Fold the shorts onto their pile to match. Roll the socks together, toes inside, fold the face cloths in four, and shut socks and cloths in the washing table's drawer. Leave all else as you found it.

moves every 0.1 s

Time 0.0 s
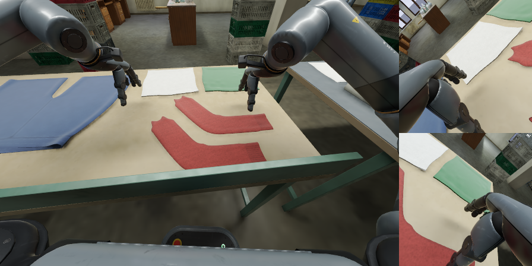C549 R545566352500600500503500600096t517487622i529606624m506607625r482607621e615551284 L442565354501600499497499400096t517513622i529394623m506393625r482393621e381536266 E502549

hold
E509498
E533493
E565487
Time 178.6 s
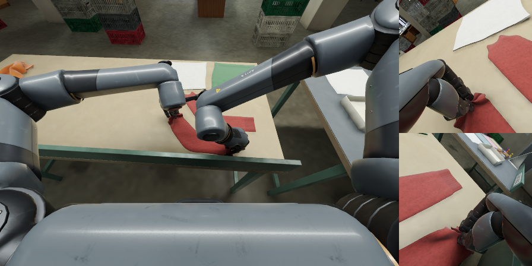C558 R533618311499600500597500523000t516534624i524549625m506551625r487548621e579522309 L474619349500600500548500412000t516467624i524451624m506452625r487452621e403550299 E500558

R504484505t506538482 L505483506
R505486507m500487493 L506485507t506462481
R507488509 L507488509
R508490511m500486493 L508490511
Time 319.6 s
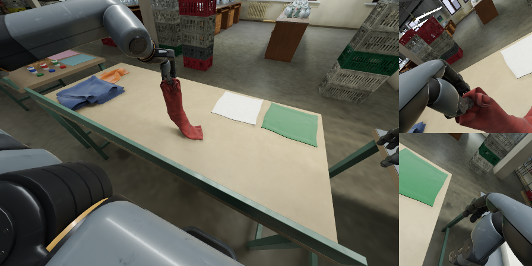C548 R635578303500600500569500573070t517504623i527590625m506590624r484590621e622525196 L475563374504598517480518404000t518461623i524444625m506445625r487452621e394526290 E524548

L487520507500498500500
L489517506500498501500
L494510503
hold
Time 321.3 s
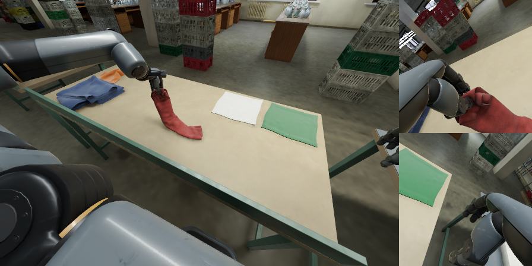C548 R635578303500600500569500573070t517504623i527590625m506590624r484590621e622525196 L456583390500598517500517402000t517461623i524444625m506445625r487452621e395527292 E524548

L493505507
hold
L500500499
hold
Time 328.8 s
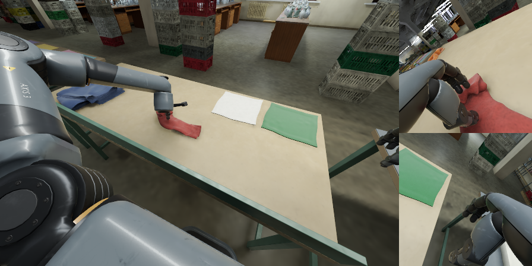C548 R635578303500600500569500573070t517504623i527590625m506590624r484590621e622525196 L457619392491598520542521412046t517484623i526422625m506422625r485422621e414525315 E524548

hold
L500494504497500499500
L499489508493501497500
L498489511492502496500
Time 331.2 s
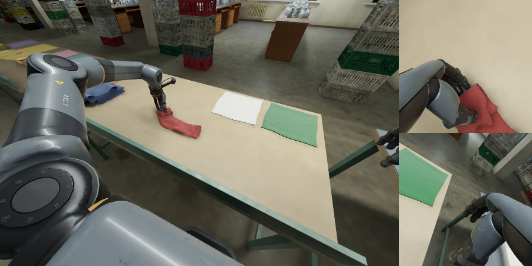C548 R635578303500600500569500573070t517504623i527590625m506590624r484590621e622525196 L451623407514593468537464414038t516481623i526426625m506426625r485425621e422537324 E524548

L500500498495500498500t500496500i500505500m500505500r500505500
L500501498493500497500t500496500i500505500m500505500r500505500
L501501498493500497500i500505500m500505500r500505500
L501501498493500497500t500496500i500505500m500505500r500505500
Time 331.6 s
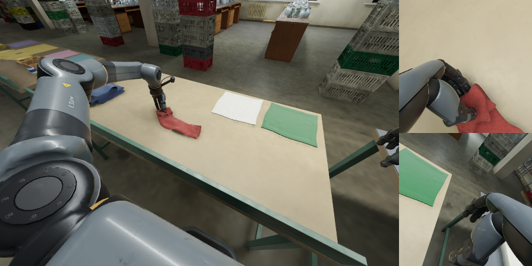C548 R635578303500600500569500573070t517504623i527590625m506590624r484590621e622525196 L452623406518589458535455418029t516477624i525432625m506431625r485431621e423540325 E524548

L501500498493500497500t500496500i500505500m500505500r500505500
L501500498494500497500t500496500i500505500m500505500r500504500
L501501498493500497500t500496500i500505500m500505500r500505500
L501501498492500497500t500496500i500505500m500505500r500505500
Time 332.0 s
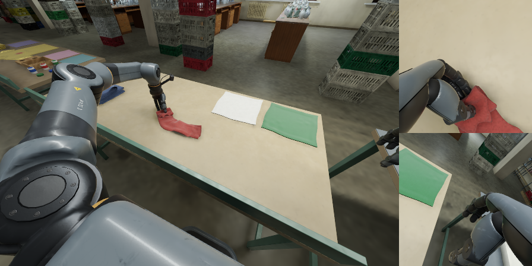C548 R635578303500600500569500573070t517504623i527590625m506590624r484590621e622525196 L452623405522583449533444424018t517473624i525438625m506437625r486437621e426544328 E524548

L501501498491500496500t500496500i500505500m500505500r500505500
L501501498491500496500t500495500i500505500m500505500r500505500
L501501498492500497500t500495500i500505500m500505500r500505500
L501500498495500498500t500495500i499505500m500505500r500505500
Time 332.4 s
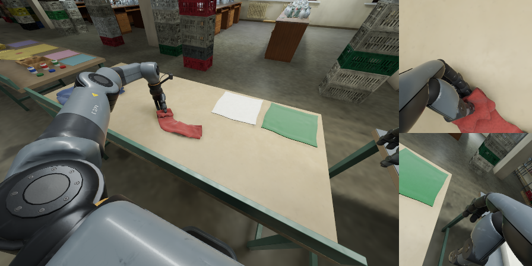C548 R635578303500600500569500573070t517504623i527590625m506590624r484590621e622525196 L453623404526576440530434431009t517468624i524443625m506443625r486442621e433550330 E524548

L501500498t500495500i499506500m500506500r500505500
Lt500494500i499506500m500506500r500505500
Lt500493500i499507499m500506500r500505500
Lt500495499m500504499r500505500
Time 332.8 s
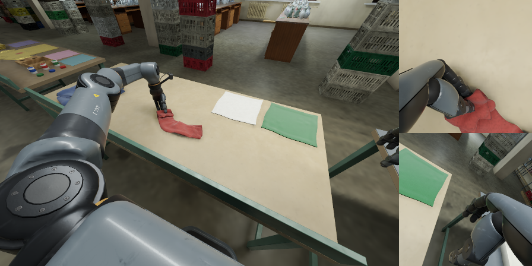C548 R635578303500600500569500573070t517504623i527590625m506590624r484590621e622525196 L453623404527574439529433432003t516467625i524447626m506448626r487449621e433551331 E524548

Lt502481494i499512496m500507497r500504500
Lt504467487i498519492m500511494
Lt506458479i498524488m500514492
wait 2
L500497498502500501500t506460480
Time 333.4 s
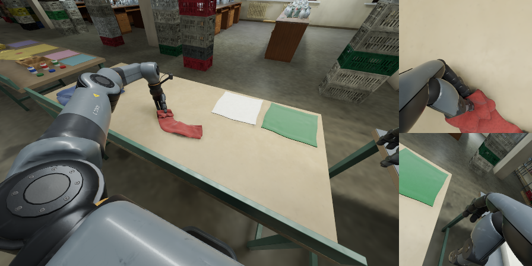C548 R635578303500600500569500573070t517504623i527590625m506590624r484590621e622525196 L453623403527575439530433432000t516465625i524448625m506448626r487452621e433551330 E524548

L502493495503500502500
L502491493504500502500
L503491493505500502500
L503492493507499503500e485477491
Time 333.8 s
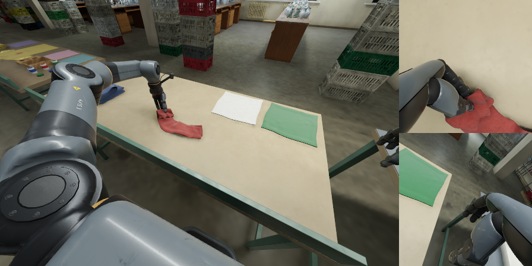C548 R635578303500600500569500573070t517504623i527590625m506590624r484590621e622525196 L454620401524580445532440427000t516465625i524448625m506448626r487452621e427543328 E524548

L503493493510498504500e483475488
L503494492511497505500e482481487
L504494492511497505500e485484488
L504494493510497505500e489484489
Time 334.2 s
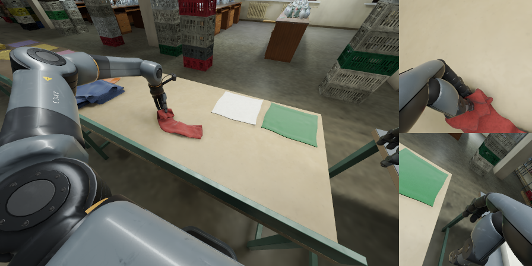C548 R635578303500600500569500573070t517504623i527590625m506590624r484590621e622525196 L455618398520589460539455420000t516465624i524448626m506448626r487452621e419534322 E524548

L504495492510497505500
L504496492511497505500
L504496492511497506500
L504497492510497506500
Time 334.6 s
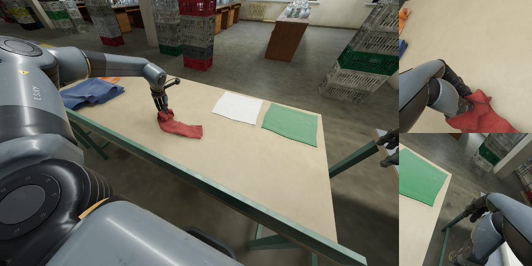C548 R635578303500600500569500573070t517504623i527590625m506590624r484590621e622525196 L457616395513596476546473416000t516464624i524447626m506448626r487452621e415528318 E524548

L504497492510497506500
L504498492510497506500
L504498493509497506500
L504498493509497506500
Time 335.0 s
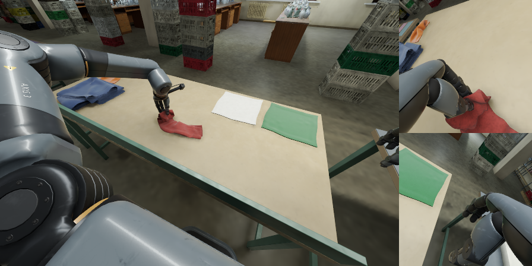C548 R635578303500600500569500573070t517504623i527590625m506590624r484590621e622525196 L458615392505599491552490415000t516464624i524447626m506448626r487452621e414525316 E524548

L504498493509497506500
L503499493508498505500
L503499495507498504500
L501500497
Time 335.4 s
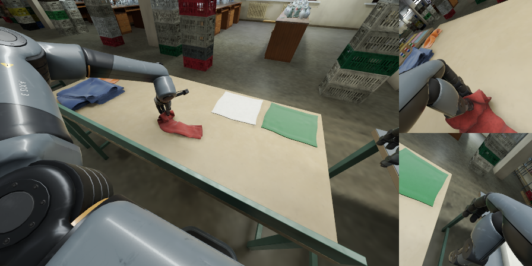C548 R635578303500600500569500573070t517504623i527590625m506590624r484590621e622525196 L459615390499600503555503417000t516464624i524447626m506448626r487452621e415524316 E524548

hold
L500500500
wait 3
L500500499501500501500
L501500498504499503500
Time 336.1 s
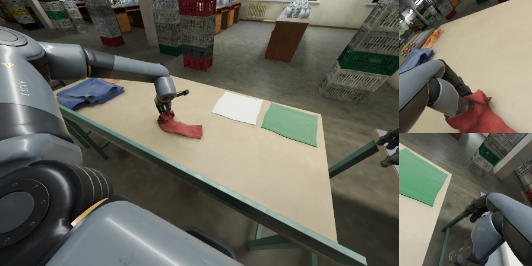C548 R635578303500600500569500573070t517504623i527590625m506590624r484590621e622525196 L459615390498600503555504417000t516464624i524447626m506448626r487452621e415524316 E524548

L503500496506498504500
L503500495508497505500
L504500494509497507500
L504501494509496507500e515497509
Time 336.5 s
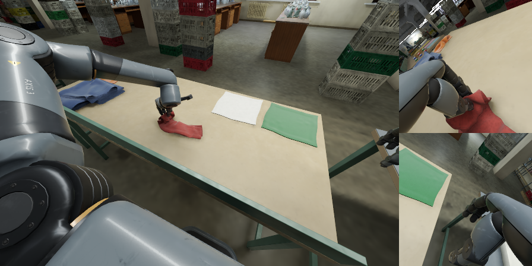C548 R635578303500600500569500573070t517504623i527590625m506590624r484590621e622525196 L460615388490598514558518420000t516464624i524447626m506448626r487452621e418523318 E524548

L504502494509496507500e518497510
L505502494509496507500
L505501493510496508500
L505501493510496508500
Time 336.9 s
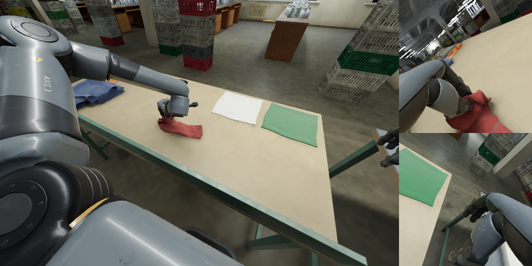C548 R635578303500600500569500573070t517504623i527590625m506590624r484590621e622525196 L462615386478594527559535427000t516464624i524447626m506448626r487452621e426523322 E524548

L505502494509496508500
L505503494509496508500
L505504494509495508500
L505504494508495508500
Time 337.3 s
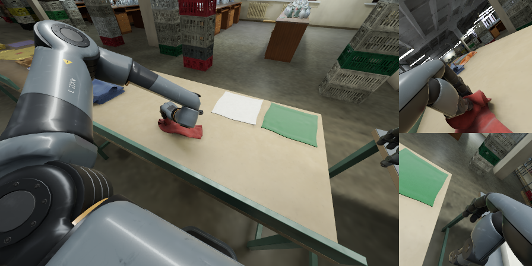C548 R635578303500600500569500573070t517504623i527590625m506590624r484590621e622525196 L463616384467587537559550436000t515463624i524447626m506447626r487452621e436526328 E524548

L505504495507496507500
L505504495507496507500
L504503496506497506500
L502502498503498503500
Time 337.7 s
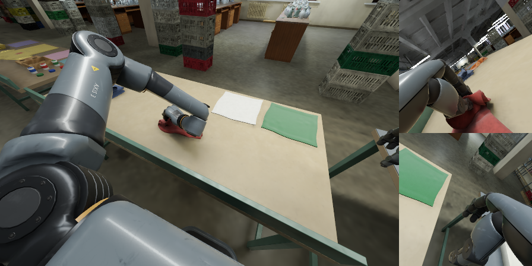C548 R635578303500600500569500573070t517504623i527590625m506590624r484590621e622525196 L465617382455578544556562446000t515463624i524447626m506447626r487452621e445530331 E524548

L500501499501499501500
hold
hold
hold
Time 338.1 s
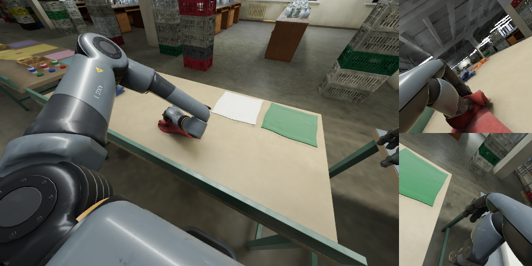C548 R635578303500600500569500573070t517504623i527590625m506590624r484590621e622525196 L465618382453577544556564448000t515463624i524447626m506447626r487452621e446531332 E524548

L502501499501498501500
L503502498501496502500
L504503498501495502500
L504504498502496501500
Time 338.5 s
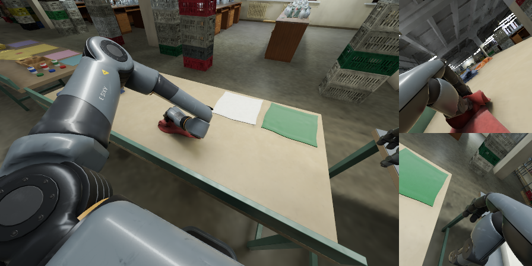C548 R635578303500600500569500573070t517504623i527590625m506590624r484590621e622525196 L466618381450575543557566451000t515463624i524447626m506447626r487452621e449533332 E524548

hold
hold
hold
hold
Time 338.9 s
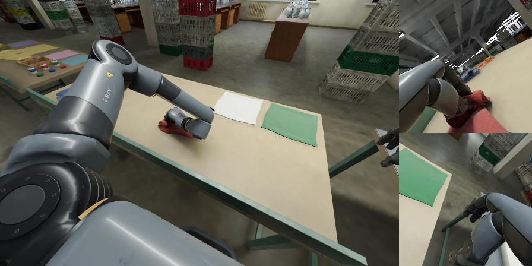C548 R635578303500600500569500573070t517504623i527590625m506590624r484590621e622525196 L467619381449574543558567453000t515463624i524447626m506447626r487452621e450534333 E524548

L501500500498499498500
L502499499496499496500t505471487i499518492m500508494r500495501
L501498499496499495500t502496497i500497499m500490499r498482502
L501499499496499495500t501518500i502481499m500478498r498473500
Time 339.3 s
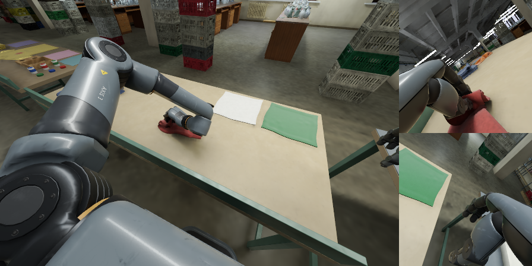C548 R635578303500600500569500573070t517504623i527590625m506590624r484590621e622525196 L467619380453579538562561451003t515463623i524444626m506441626r486441623e448533332 E524548

L501499499496500495500t502524500i502477499m500482499r498479500
L502499499496500495500t501524500i502478498m500484499r499491498
L503499498495499494500t501511500i501489500r499494499
L503499497494500493500t500502500i500497500m500496500
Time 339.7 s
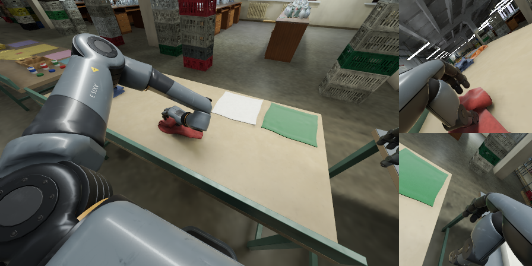C548 R635578303500600500569500573070t517504623i527590625m506590624r484590621e622525196 L469619379460586532567552447048t517486623i526421625m506422624r485425621e444531331 E524548

L503498497494500492500
L504498496494500492500
L504499497495500493500
L503499498496500495500
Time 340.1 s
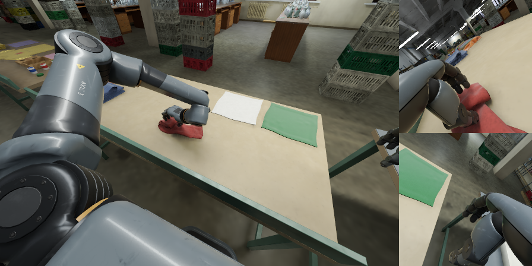C548 R635578303500600500569500573070t517504623i527590625m506590624r484590621e622525196 L471619378469592525572540443046t517485624i526422625m506422625r485422621e439529330 E524548

L502499498496500496500
L502499498496500495500
L503499498496500495500
L503500498497500496500
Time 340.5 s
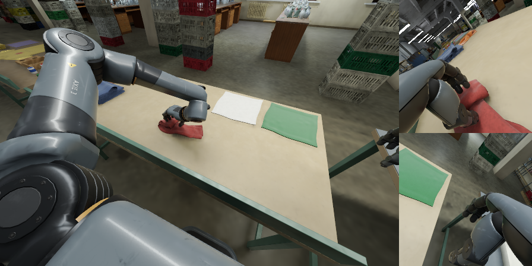C548 R635578303500600500569500573070t517504623i527590625m506590624r484590621e622525196 L472618377476595520574531441046t517485624i526422625m506422625r485422621e436528328 E524548

L502500498497500496500
L502500498497500496500
L501499499498500497500
hold
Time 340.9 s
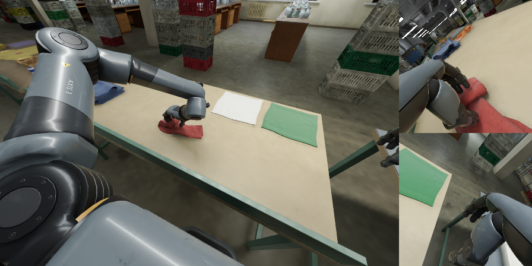C548 R635578303500600500569500573070t517504623i527590625m506590624r484590621e622525196 L473618376480597516576526440046t517485624i526422625m506422625r485422621e434527327 E524548

hold
hold
L497493500498501498500t500504500i500497500m500496500r500496500
L493487500496501496500
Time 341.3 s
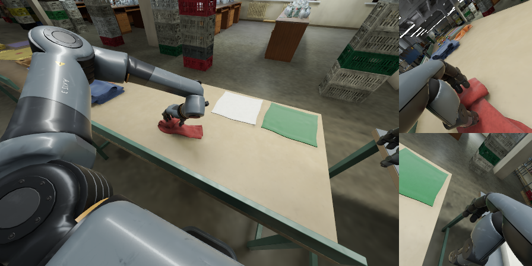C548 R635578303500600500569500573070t517504623i527590625m506590624r484590621e622525196 L472616376482597515576523439050t517486624i527420625m506420625r484420621e432527326 E524548

L490487502495502494500i500497500m500497500
L488490505494502493500
L485493509493502492500r500499500
L483495512493502491500
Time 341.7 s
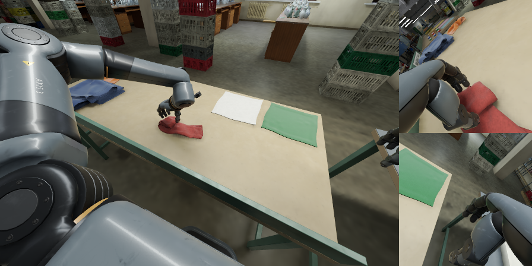C548 R635578303500600500569500573070t517504623i527590625m506590624r484590621e622525196 L468613378492599507576510436053t517489624i527418625m506418625r484418621e422525321 E524548

L482497513492502491500
L483498513491503490500
L486501512491502490500
L489504510492501491500
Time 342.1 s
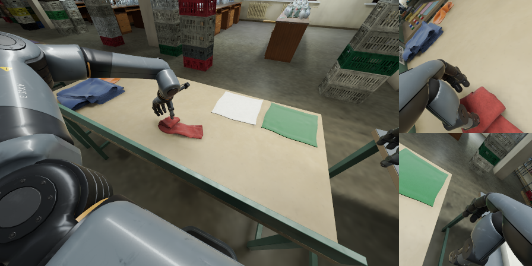C548 R635578303500600500569500573070t517504623i527590625m506590624r484590621e622525196 L461612384508599492574489433054t517489624i527418625m506418625r484418621e414526316 E524548

L491508508492501491500
L493511506492500491500
L495514504493500492500
L497515502495500493500
